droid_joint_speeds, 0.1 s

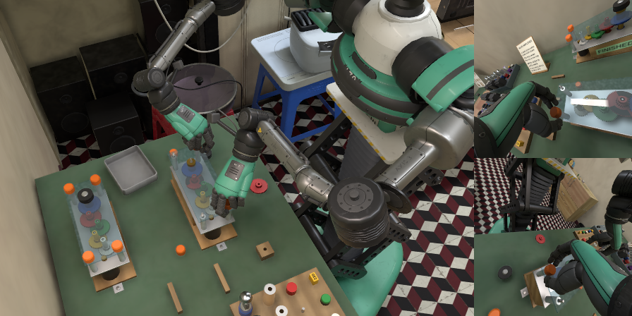R joints 74 47 -85 85 114 -84 -97, 428 -167 142, 0 -1 -100, -65 76 -1, 27, tips 15 26 124, 23 67 125, 6 68 125, -10 41 61, -22 40 56. L joints 81 23 -100 109 44 -101 124, 428 37 142, 0 0 -100, -82 -58 0, 28, tips 15 -24 124, 24 -67 125, 6 -67 125, -10 -43 56, -22 -42 51. Torso joints 325. Base. Camera 664 627 1085, -26 -58 -77, -91 41 0

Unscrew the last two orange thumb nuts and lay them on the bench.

[-0.22, 0.72, 0.07, 0.93, -0.43, 1.41, 1.93, 0.72, 0.000, 0.000, 0.000, 0.000, 0.000, 0.000, 0.000, 0.000, 0.000, 0.001, 0.005, 0.013, 0.001, -0.005, 0.012, 0.21, 0.76, -0.27, 0.54, -0.45, 1.50, -1.72, 0.73, 0.000, 0.000, 0.000, 0.000, 0.000, 0.000, 0.000, 0.000, 0.000, 0.000, 0.000, 0.000, 0.000, 0.000, 0.000, 0.001, 0.000, 0.000, 0.00]
